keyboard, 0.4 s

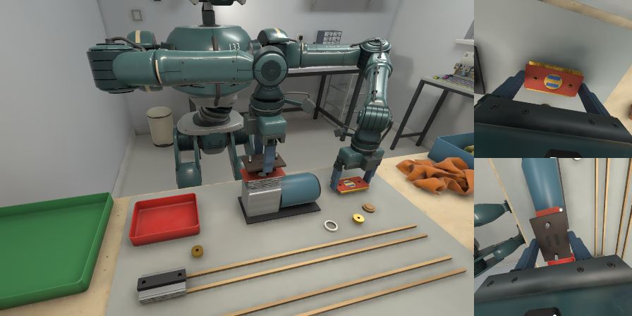R 62 302 442, 1 100 1, 23 1 -97, 57. L 347 447 528, 1 100 0, 97 -1 23, 103. Base. Camera 1279, 0 56 83, 100 0 0

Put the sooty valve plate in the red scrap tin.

R> a13 r44 s2 x12 L> f1 s1 x5
